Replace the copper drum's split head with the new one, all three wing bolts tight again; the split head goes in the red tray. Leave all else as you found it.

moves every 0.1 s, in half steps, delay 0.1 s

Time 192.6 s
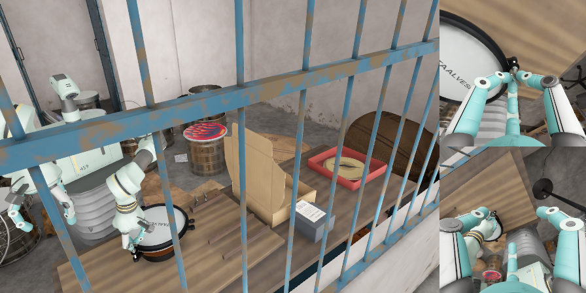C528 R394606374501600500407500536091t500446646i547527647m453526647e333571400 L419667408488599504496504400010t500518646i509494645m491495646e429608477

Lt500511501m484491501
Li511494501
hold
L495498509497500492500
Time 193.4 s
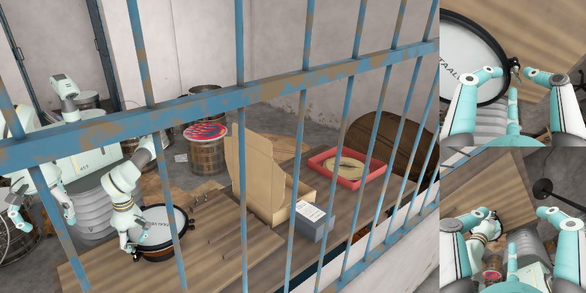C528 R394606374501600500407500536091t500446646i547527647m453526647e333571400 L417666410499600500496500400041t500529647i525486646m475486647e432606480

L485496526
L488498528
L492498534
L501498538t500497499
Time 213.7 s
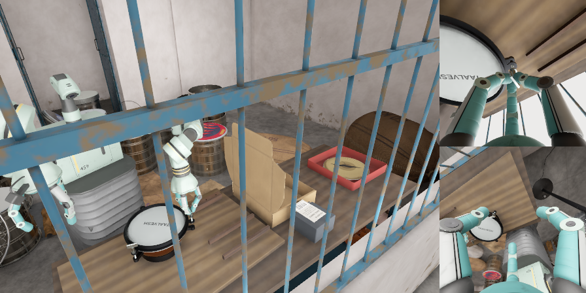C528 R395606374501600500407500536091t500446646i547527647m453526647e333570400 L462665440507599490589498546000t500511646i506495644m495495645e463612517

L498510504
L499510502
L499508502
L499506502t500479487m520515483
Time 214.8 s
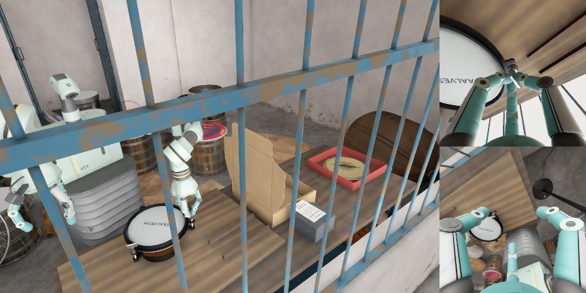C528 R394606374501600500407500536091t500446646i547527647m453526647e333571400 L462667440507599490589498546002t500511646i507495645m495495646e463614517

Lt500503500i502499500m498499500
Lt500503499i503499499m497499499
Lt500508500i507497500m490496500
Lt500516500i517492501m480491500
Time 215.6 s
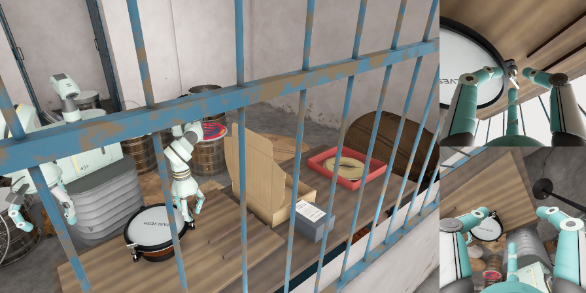C528 R395606374501600500407500536091t500446646i547527647m453526647e333570400 L462667441507599490589498546042t500528647i525486647m474485646e463614517

L496494487516500513500
L493492478520500514500
L489490472
L486492475506500505500
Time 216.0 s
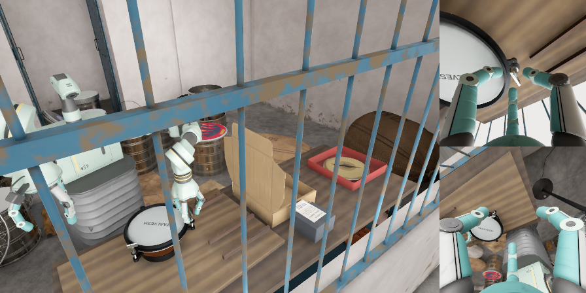C528 R395606373501600500407500536091t500446646i547527647m453526647e333570400 L461667437500600499589500545041t500528647i525486647m475486647e459612509

L485494477
L482498482
L475498483
L467498490
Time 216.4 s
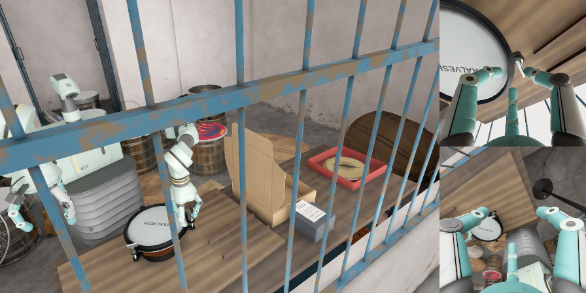C528 R395605374501600500407500536091t500446646i547527647m453526647e333570400 L459666434499600500589500546043t500531647i525486647m475486647e456611505

L460498500
L461498514500502500500t500496499
L468498528t500495499
L478498538t500495499
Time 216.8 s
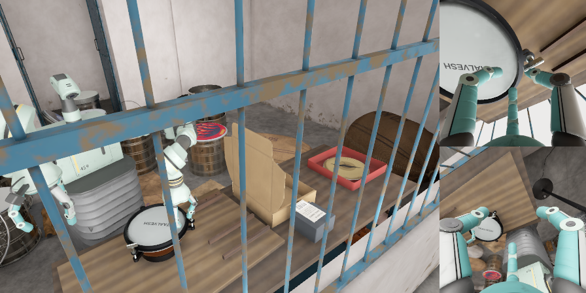C528 R395606373500600500407500536091t500446646i547527647m453526647e333570400 L453666434500600500589500545042t500530647i525486647m475486647e457611505

L493498544500500500500t500496499
L510500541
L525500535t500501500
L534500522t500503501
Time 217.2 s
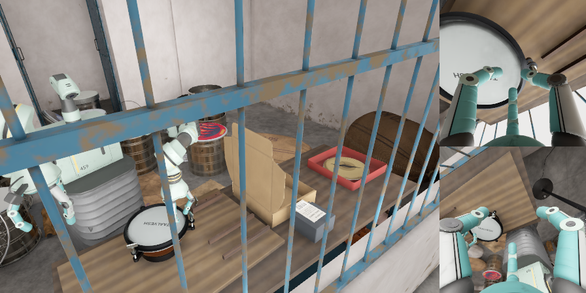C528 R394605374501600500407501536091t500446646i547527647m453526647e333570400 L453666440500600500590500544038t500523645i525486647m475486647e460612511

L538500508t500505501
L537500494t500506502
L532500481t500507502
L520498470t500506502
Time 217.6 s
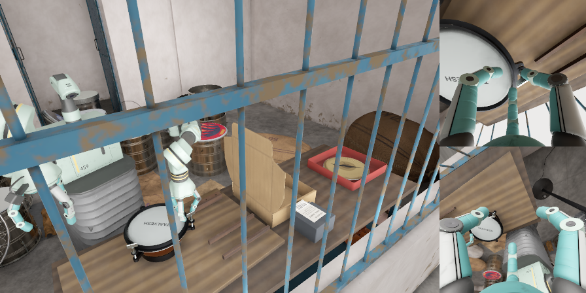C528 R394605374501600500407500536091t500446646i547527647m453526647e333571400 L460667440500600500589500545041t500528647i525486647m475486647e460611511

L505496464498502499500t500505501
L489496465
L477498470
L467498481t500498499
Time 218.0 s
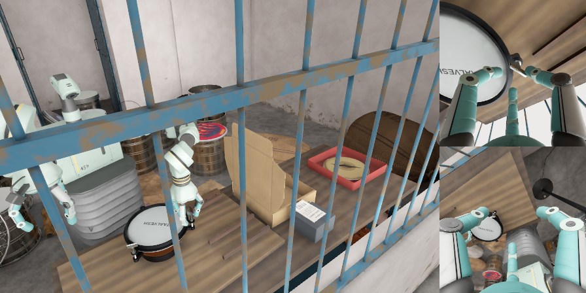C528 R395606374500600500407500536091t500446646i547527647m453526647e333571400 L459667434500600500590500544045t500534648i525486647m475486647e457611505

L460498495t500496499
L460498509t500494499
L463498524t500493499
L474498534t500492498
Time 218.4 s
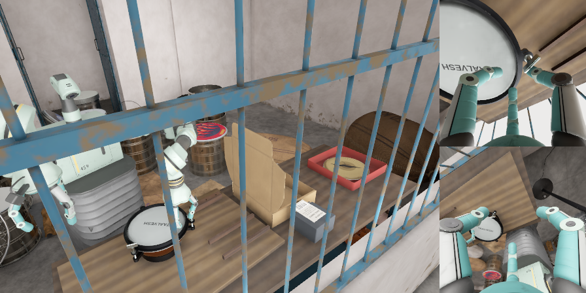C528 R395606373500600500407500536091t500446646i547527647m453526647e333570400 L453667434500600499590500544043t500531647i525486647m475486647e457611505

L485498542502500501500t500493498
L502498544502500501500
L518498540
L532500530t500502501
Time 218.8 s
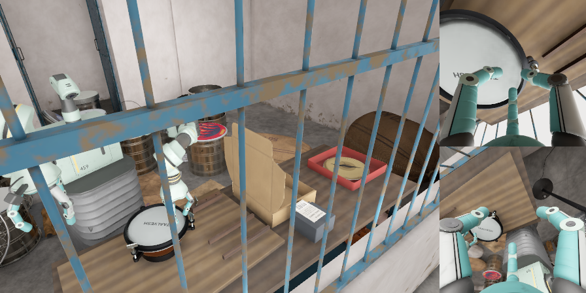C528 R394605374501600500407501536091t500446646i547527647m453526647e333570400 L453667441500600500590500543038t500523645i525486647m475486647e459611510

L537500515
L538500499t500505502
L534500486t500507502
L524500474t500507502
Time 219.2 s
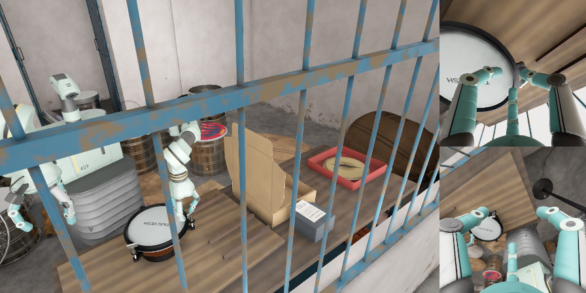C528 R394605374501600500407500536091t500446646i547527647m453526647e333571400 L459667440500600500590500544040t500526646i525486647m475486647e460611511

L513498466498502499500t500506502
L498498465t500504501
L481496466
L470498476
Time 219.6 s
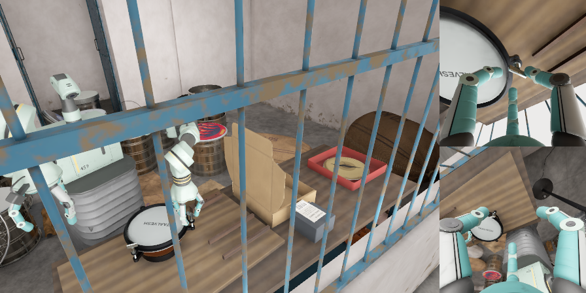C528 R395606374500600500407500536091t500446646i547527647m453526647e333571400 L459667434500600500590500543045t500534648i525486647m475486647e457611506

L462498487t500497499
L461498502t500495499
L462498517
L469498529t500493498
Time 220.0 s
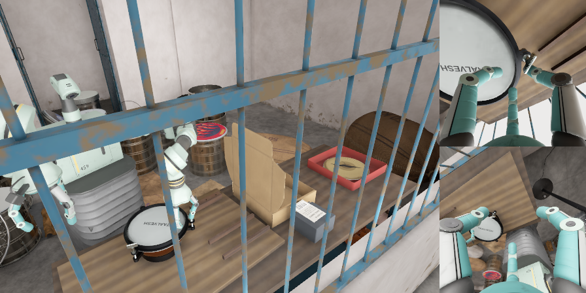C528 R395606374500600500407500536091t500446646i547527647m453526647e333570400 L454667434501600499590500543045t500534648i525486647m475486647e456611505

L480498539t500492498e517514524
L493498544501500503500
L511498544
L526498533
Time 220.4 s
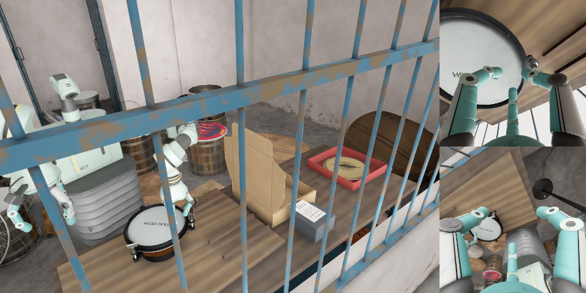C528 R394605374501600500407501536091t500446646i547527647m453526647e332570400 L453667440500600500591500542038t500524645i525486647m475486647e459612510

L534500522500500500500t500503501
L538500506t500504501
L538500492t500506502
L531498480t500507502
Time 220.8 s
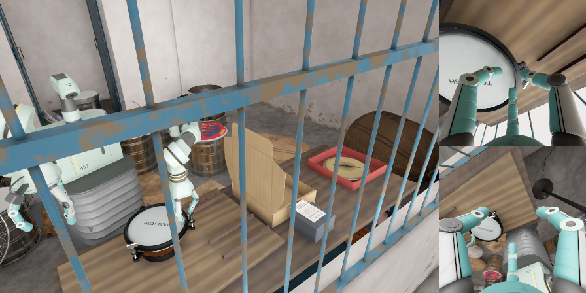C528 R394606374501600500407500536091t500446646i547527647m453526647e333570400 L459667441500600500591500542040t500526646i525486647m475486647e460612512

L520498470t500506502
L505498464t500505501
L489498465
L474496471500502500500
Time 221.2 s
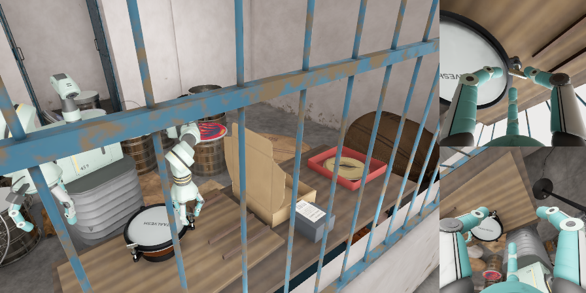C528 R395606374500600500407500536091t500446646i547527647m453526647e333570400 L460667436500600500591500542044t500533647i525486647m475486647e457612506

L464496482t500498499
L462496496t500496499
L460498509t500494499
L466498523t500493499
